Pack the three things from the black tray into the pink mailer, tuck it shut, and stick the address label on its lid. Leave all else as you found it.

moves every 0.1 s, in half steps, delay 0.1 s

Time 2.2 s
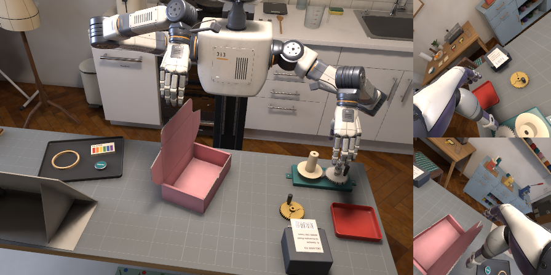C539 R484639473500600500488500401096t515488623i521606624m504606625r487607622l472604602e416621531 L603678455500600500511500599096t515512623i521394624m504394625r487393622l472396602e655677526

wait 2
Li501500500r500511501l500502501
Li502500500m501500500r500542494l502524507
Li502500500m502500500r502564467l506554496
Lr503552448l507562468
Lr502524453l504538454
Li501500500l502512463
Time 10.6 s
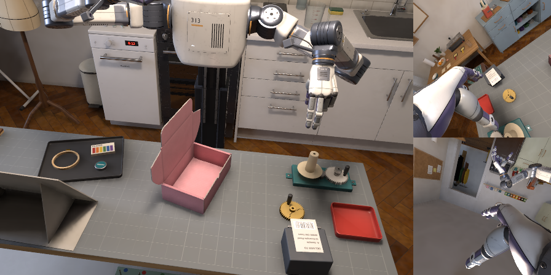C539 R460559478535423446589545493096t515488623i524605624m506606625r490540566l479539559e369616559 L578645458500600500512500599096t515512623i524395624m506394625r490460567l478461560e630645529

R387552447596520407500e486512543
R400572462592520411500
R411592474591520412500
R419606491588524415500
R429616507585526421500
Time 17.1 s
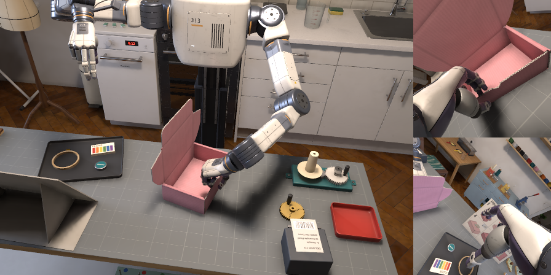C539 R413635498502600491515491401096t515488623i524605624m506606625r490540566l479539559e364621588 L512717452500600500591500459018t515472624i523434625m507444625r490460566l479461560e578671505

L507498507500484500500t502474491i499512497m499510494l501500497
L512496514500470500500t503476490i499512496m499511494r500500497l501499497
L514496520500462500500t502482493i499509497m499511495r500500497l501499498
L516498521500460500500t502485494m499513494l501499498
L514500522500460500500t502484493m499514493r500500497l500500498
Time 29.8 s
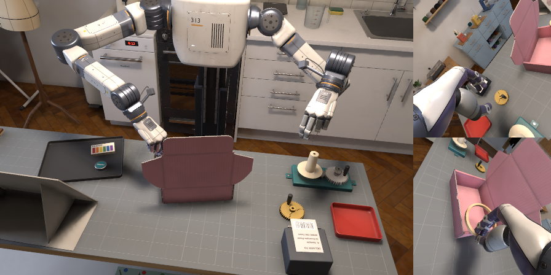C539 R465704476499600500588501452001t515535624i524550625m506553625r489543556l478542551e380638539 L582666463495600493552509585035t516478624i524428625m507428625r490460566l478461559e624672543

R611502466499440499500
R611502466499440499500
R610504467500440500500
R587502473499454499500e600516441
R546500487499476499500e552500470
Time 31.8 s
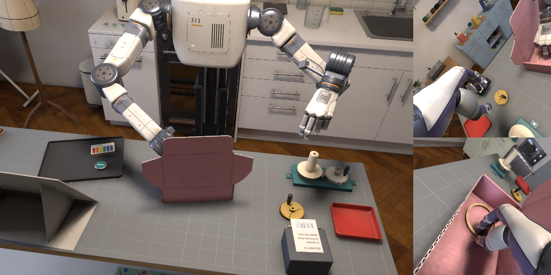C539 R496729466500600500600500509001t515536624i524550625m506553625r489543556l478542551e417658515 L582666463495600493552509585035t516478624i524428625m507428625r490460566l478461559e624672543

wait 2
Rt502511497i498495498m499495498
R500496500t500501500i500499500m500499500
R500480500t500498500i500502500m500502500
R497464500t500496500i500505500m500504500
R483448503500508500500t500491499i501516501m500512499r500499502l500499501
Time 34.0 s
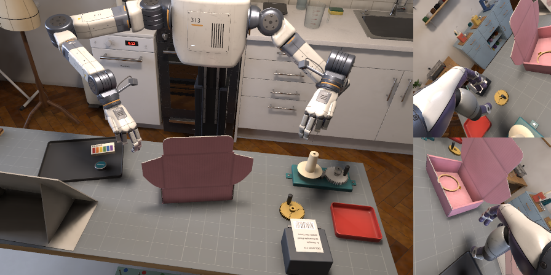C539 R436697479500600500562500422059t515510624i524584626m506583625r490540566l478539560e369631559 L582666463495600493552509585035t516478624i524428625m507428625r490460566l478461559e624672543

R410570518500546500500
R413570518500544500500
R411572520501544501500
R418566518500542500500
R448542514499528501500
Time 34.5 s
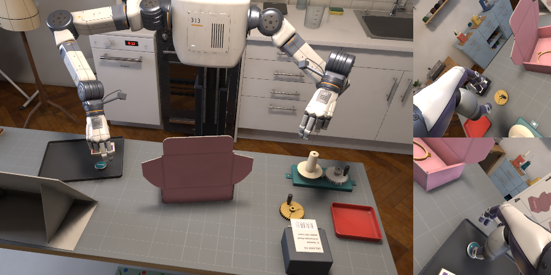C539 R413714484500600500527500404059t515510624i524584626m506583625r490540566l479539560e366634573 L582666463495600493552509585035t516478624i524428625m507428625r490460566l478461559e624672543

R480516506
hold
hold
R501500499
hold
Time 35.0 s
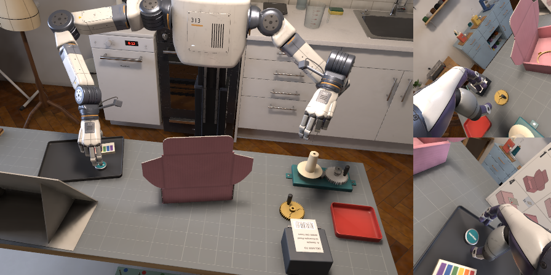C539 R406719486500600500515500401059t515510624i524584626m506583625r490540566l479539560e365635575 L582667463495600493552509585035t516478624i524428625m507428625r490460566l478461559e624672543

R499504499
R500520500
R500536500
R500540500
R500534500
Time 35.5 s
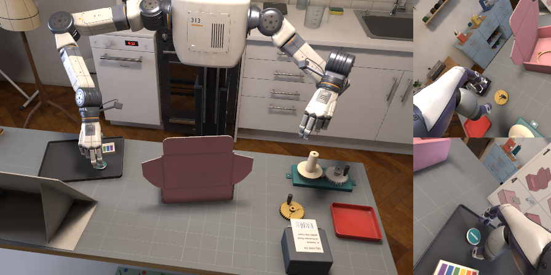C539 R406723486500600500515500401059t515510624i524584626m506583625r490540566l479539560e366636574 L582666463495600493552509585035t516478624i524428625m507428625r490460566l478461559e624672543

R501528501
R500524500
R500514500
hold
hold
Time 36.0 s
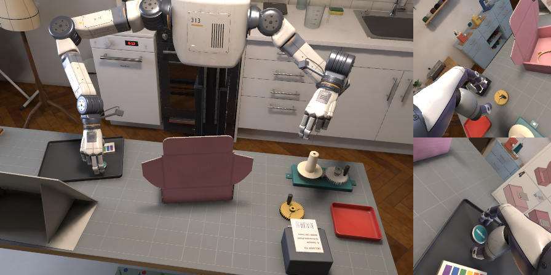C539 R406730486500600500515500401059t515510624i524584626m506583625r490540566l479539560e367639572 L582666463495600493552509585035t516478624i524428625m507428625r490460566l478461559e624672543

R500500500501500499500t500506500i500494500m500494500
Rt500512500i500488500m500488500
Rt500512500i500488500m500488500
Rt500511500i500488500m500489500
Rt500498500i500494500m500501500
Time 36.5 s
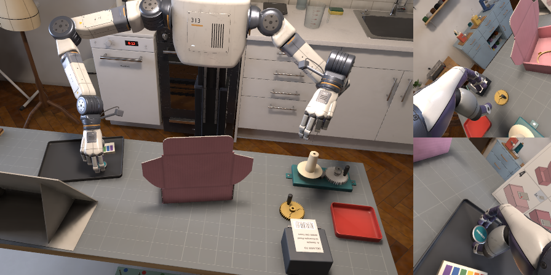C539 R406730486500600500515500401039t515519625i524572626m506573625r490540566l479539560e367639571 L582666463495600493552509585035t516478624i524428625m507428625r490460566l478461559e624672543

Rt501503499i499498499m500498499
Rt501513497i499496498m500495498r500500498l500500498
Rt502518496i499495498m500493498r500500497l501500497
Rt501513498m500494499
Rt501514498i499493499m500493498r500500497l501501497
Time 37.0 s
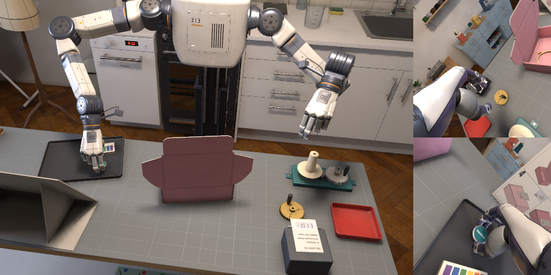C539 R406730486500600500515500401036t515520624i524571625m506572625r490540564l479539558e367639571 L582666463495600493552509585035t516478624i524428625m507428625r490460566l478461559e624672543

Rr500500497
Rl501500498
Rt501514497r500500497l500500498
R500498500
R501482499r500501497l500500498
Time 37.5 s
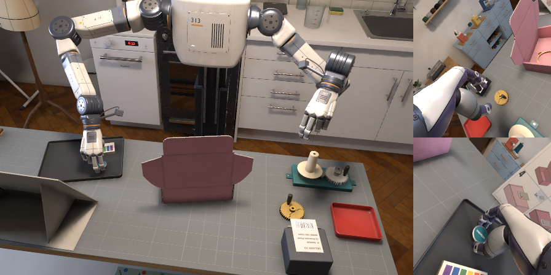C539 R406730486500600500515500401036t515520624i524571625m506572625r490540560l479540554e367639571 L582666463495600493552509585035t516478624i524428625m507428625r490460566l478461559e624672543

R508462497500502500500
R538444492500508500500l500501498
R571436488500514500500e504496476
R595434483500516500500t500515497r499501499
R602436482500518500500t501517496i499492498m500491497l500501499
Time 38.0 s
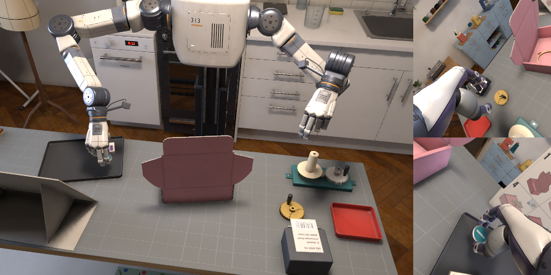C539 R415718484501600500508500400036t515520624i524571625m506572625r490541557l479541552e367637571 L582666463495600493552509585035t516478624i524428625m507428625r490460566l478461559e624672543

R604440481501518501500t501519496i499491498
R604444481501518501500t501520495i499490498m499490497r500501499
R609452480500518500500e542520405
R611464480500518500500r500501499
R616478481500518500500
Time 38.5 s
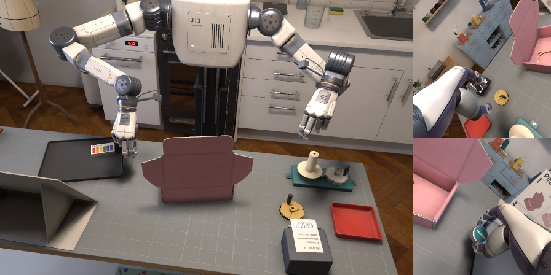C539 R442704479501600500492500400036t515521624i524571625m506572625r490542556l478542551e373642553 L582666463495600493552509585035t516478624i524428625m507428625r490460566l478461559e624672543

R618488478500518500500
R618498478501518501500e596534395
R620502480501518501500e606530402
R619506481499518501500e615528413
R619510481500518500500e619530426
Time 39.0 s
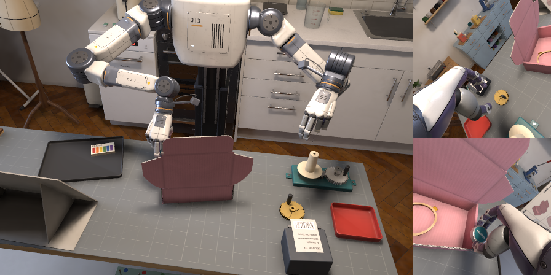C539 R471702474500600501477501403035t515521624i524571625m506572625r490543556l478542551e395650526 L582666463495600493552509585035t516478624i524428625m507428625r490460566l478461559e624672543

R617514480500518500500e624530439
R617514480500518500500e628524449
R617514480500518500500e631520460
R610514481500516500500e623516471
R572508489499510501500
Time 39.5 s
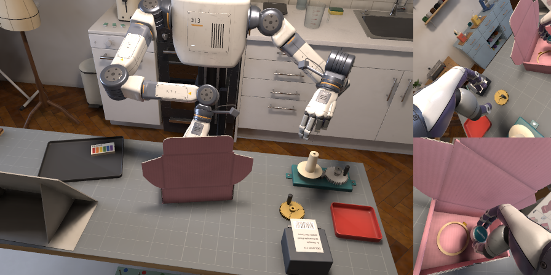C539 R501706469500600501461501408035t515521624i524571625m506572625r490543556l478542551e426656511 L582666463495600493552509585035t516478624i524428625m507428625r490460566l478461559e624672543

hold
R500500500
R496500501500500497500
hold
hold
